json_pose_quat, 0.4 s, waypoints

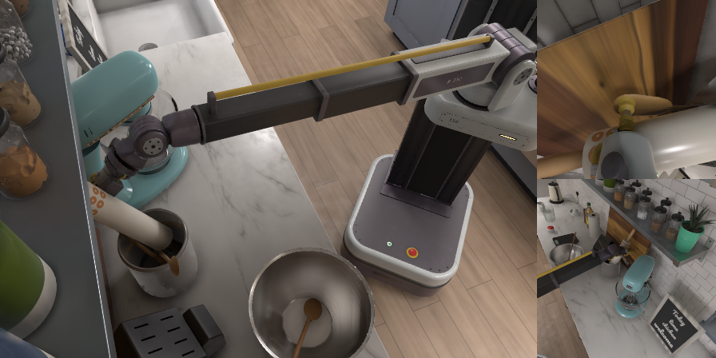R 886 -712 254, 73 -47 -50, -32 41 -85, 0. Camera 1151 -175 1012, -51 -24 -83, -41 91 0
{"arm": {"position": [0.886, -0.712, 0.254], "rotation": [0.274, -0.347, 0.793, -0.419], "gripper": 0.000}}

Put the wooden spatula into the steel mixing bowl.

{"arm": {"position": [0.875, -0.802, 0.377], "rotation": [0.390, -0.361, 0.728, -0.433]}}
